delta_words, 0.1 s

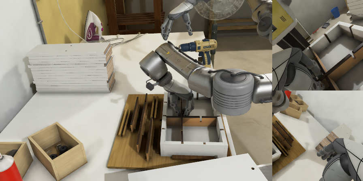R 158 406 1166, 0 100 0, -99 0 -15, 104, tips 9 -10 133, 25 112 135, 7 113 135, -11 113 131. L 124 616 840, 0 100 0, -98 0 22, 0, tips 17 -43 134, 26 -59 135, 6 -59 135, -11 -57 131. Base. Camera 676, -4 51 86, 100 9 0

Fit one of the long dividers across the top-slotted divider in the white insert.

R right 0 tipaway 0 L near 1 tipaway 0t500501500i500499500m500499500r500499500 B500500500
